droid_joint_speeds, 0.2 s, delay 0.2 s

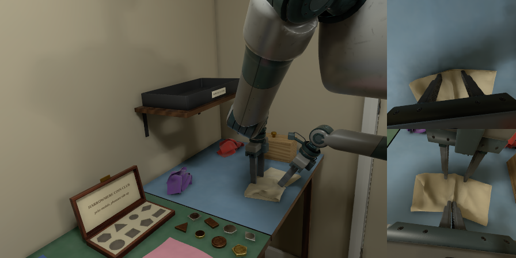R joints -9 14 -18 106 14 -60 -6, 483 -165 18, 48 23 -84, 43 -90 0, 4. L joints 41 -14 -58 42 28 -78 73, 582 -121 16, 0 0 -100, 42 -91 0, 61. Torso joints 935. Base. Camera -258 605 589, 85 -44 -30, -48 -87 -8

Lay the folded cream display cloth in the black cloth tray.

[0.00, 0.00, 0.00, 0.00, 0.00, 0.00, 0.00, 0.95, 0.01, -0.01, 0.00, -0.03, 0.00, 0.01, -0.01, 0.57, 0.000, 0.000, 0.000, 0.00]
